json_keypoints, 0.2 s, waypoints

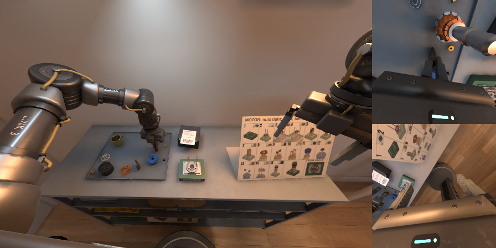R 359 -267 340, 0 0 -100, -64 -77 0, 110. L 532 216 43, 0 0 -100, -7 -100 0, 8. Base. Camera 133 9 589, 73 8 -67, 11 -99 0
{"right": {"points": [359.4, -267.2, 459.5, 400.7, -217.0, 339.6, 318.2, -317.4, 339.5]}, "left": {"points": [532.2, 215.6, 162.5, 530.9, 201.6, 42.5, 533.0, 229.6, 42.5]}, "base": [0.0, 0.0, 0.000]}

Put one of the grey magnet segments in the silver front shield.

{"left": {"points": [530.7, 211.9, 169.9, 530.0, 201.7, 49.9, 530.9, 222.1, 49.9]}}
